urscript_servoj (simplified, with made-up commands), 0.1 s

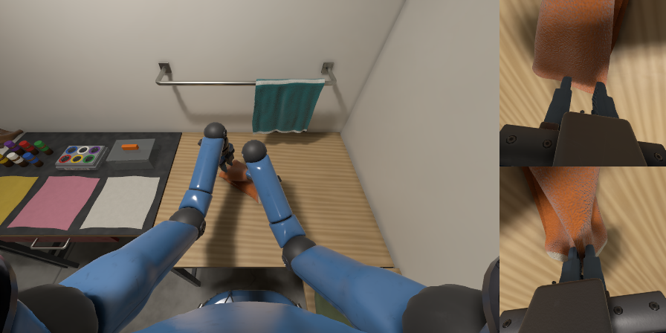R joints -25 24 95 -14 -110 -37, 563 -46 751, 21 -14 -97, 80 -54 26, 8. L joints -10 35 73 3 -101 -113, 649 103 724, 11 -8 -99, -83 55 -14, 30. Torso joints 657. Base. Head 0 52. Camera 107 0 1416, 62 0 -79, 0 -100 0
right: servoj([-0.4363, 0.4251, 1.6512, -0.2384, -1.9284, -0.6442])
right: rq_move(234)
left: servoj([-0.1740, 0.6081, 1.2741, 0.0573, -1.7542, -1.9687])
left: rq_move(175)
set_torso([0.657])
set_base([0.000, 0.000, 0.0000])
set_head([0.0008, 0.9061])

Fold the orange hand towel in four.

right: servoj([-0.4218, 0.4491, 1.6122, -0.2327, -1.9112, -0.6538])
right: rq_move(243)
left: servoj([-0.1737, 0.6086, 1.2727, 0.0575, -1.7533, -1.9691])
set_base([-0.010, 0.003, -0.0003])
set_head([0.0008, 0.9048])
